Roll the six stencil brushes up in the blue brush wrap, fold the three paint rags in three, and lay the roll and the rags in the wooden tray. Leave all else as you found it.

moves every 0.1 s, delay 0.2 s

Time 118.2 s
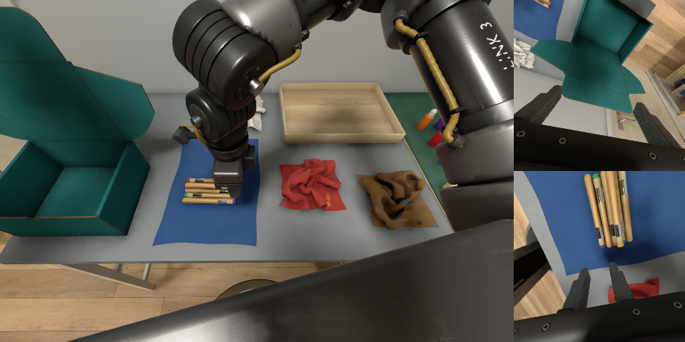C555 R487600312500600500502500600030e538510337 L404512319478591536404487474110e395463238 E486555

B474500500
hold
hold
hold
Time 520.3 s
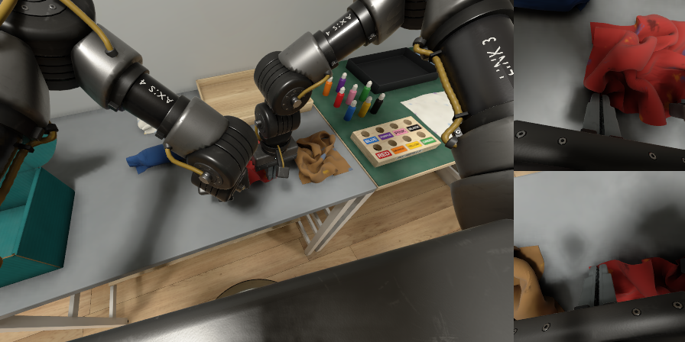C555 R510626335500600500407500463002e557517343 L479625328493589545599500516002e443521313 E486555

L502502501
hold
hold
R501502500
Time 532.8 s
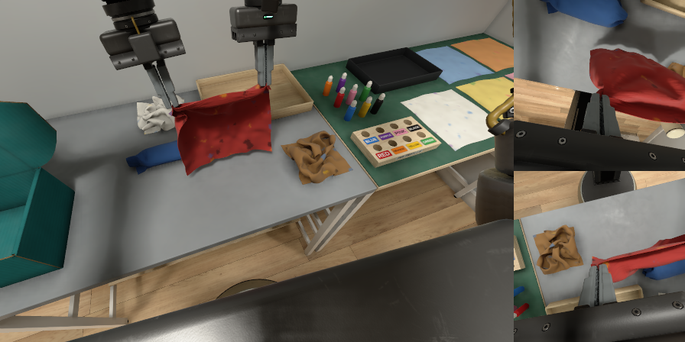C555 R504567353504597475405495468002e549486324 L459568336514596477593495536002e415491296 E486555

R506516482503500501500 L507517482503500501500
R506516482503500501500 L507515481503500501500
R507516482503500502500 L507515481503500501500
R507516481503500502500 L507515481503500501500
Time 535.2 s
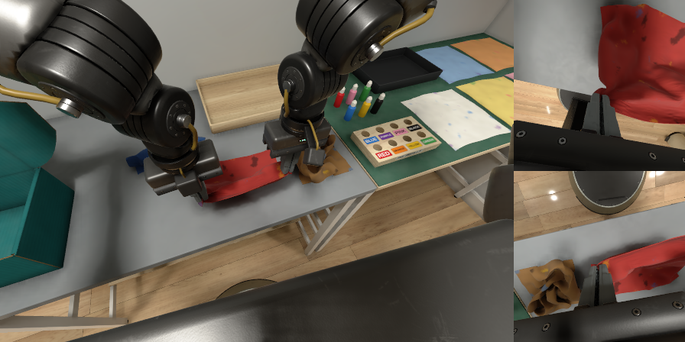C555 R516595319495600498406494467002e573495330 L471596303505600501594495534002e411500301 E486555

R496494514497500498500 L495494514497500499500
R494493520496500498500 L493493520496500498500
R492493522495500498500e496500501 L493494522495500498500
R492494523495500498500e493500501 L493494524495500498500
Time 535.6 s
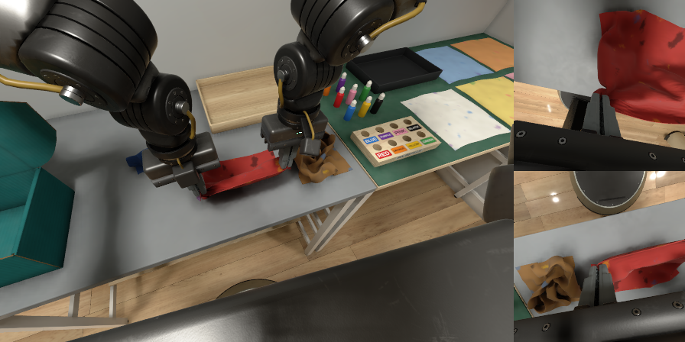C555 R514593324497600495406495467002e572495331 L469594307506600498594495535002e408501300 E486555

R492495524496500498500e491501502 L493495524496500498500
R493498524496500499500e489504504 L492498524496500499500
R492500525495500498500 L491501524496500499500
R492503524495500498500 L492504524495500498500
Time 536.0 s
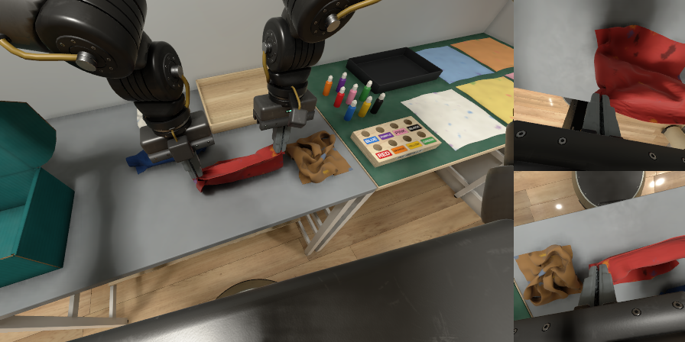C555 R511591333499599488406495467002e569496332 L467592317509599491594495535002e406503301 E486555

R492506523496500498500 L492506524496500498500
R493508523497500499500 L492508523496500499500
R493510523497500499500 L492509522497500499500
R493512521497500499500 L493512521497500499500
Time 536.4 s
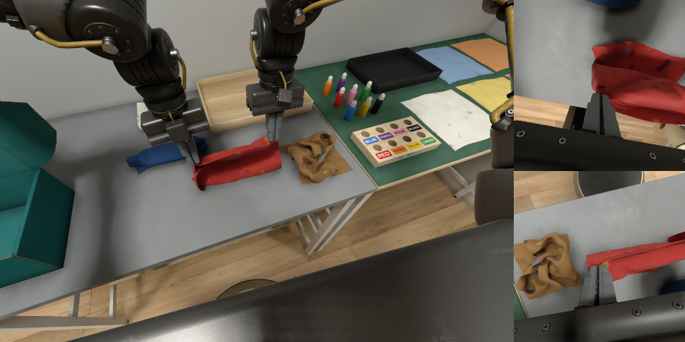C555 R508593343501598482406495467002e563499334 L463595327511598485594495535002e406506303 E486555

R492514520497500499500 L493514520497500499500
R493516519497500499500 L493516519497500499500
R494517518498500499500 L493517517498500499500
R494517516499500499500 L495517516498500499500
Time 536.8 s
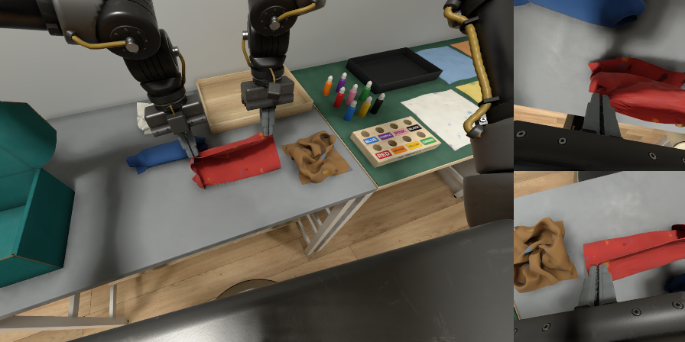C555 R506599351503597477406495467002e555505337 L461600335512597480593495535002e409511306 E486555

R495516513499500499500e486520507 L495516514e509509506
R496514511 L496513511499500500500
R497511508499500500500 L497510508
R499506504
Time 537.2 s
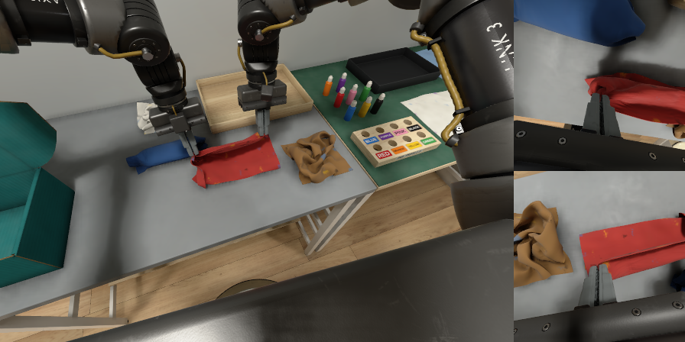C555 R504605357504597475406495467002e549512339 L459606340513597478593495535002e413515308 E486555

L499502501
hold
R500499500
hold
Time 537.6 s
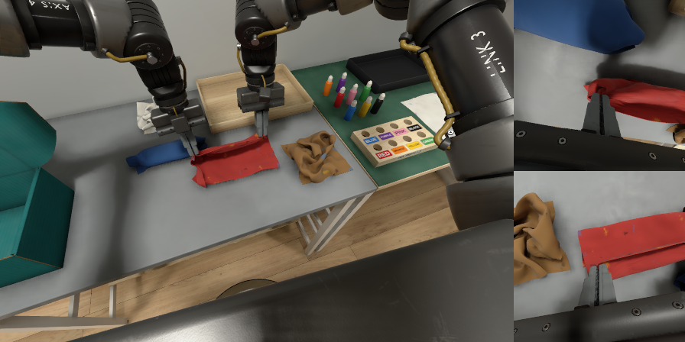C555 R503607358504597474406495467002e548513340 L458608342513597478593495535002e413516309 E486555

hold
hold
R501492497 L501491497499497500500
R502483494 L502482494499494501500
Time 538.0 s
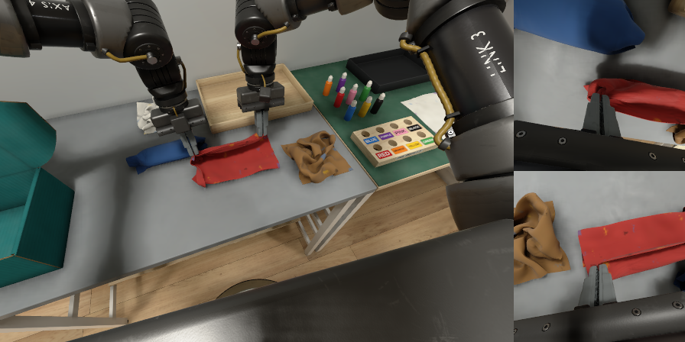C555 R503607358504597474406495467002e548513340 L458608342513597478593495535002e413516309 E486555

R502475491 L502473491499491502500
R503470489 L503469489498489503500
R503467489 L503466490498488503500
R503466491 L502465490498487503500
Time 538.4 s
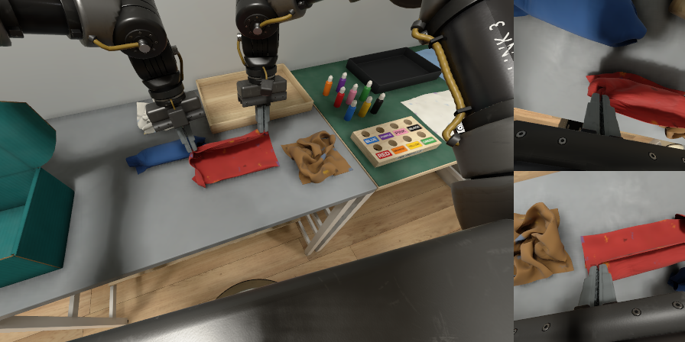C555 R504598355504597475406495467002e551507338 L459599339514597478589498546002e411511307 E486555

R502466493 L501463493498487503500
R500464496 L500463496497487503500
R499463499 L499463499497487503500e508476489
R499463501 L499464501498487503500e511472486
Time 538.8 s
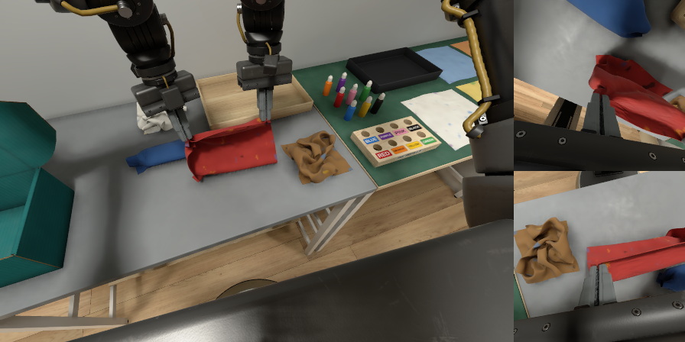C555 R505584352504597475406495467002e553498333 L459584336514596478579503561002e411503303 E486555

R499465502 L498465502498488503500e512473486
R498468502 L498467502498489503500e514477487
R498471502 L498471502498490503500e514478487
R499476502 L499476502499492502500e512483489
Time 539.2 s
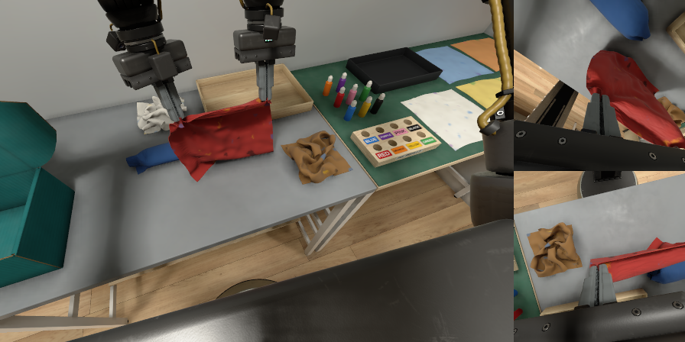C555 R504570353503597475406495467002e549490327 L459570337514596477567508573002e415493297 E486555

R499481502 L499481501499493501500
R499486501 L499486501499495501500
L499492501
R500498500
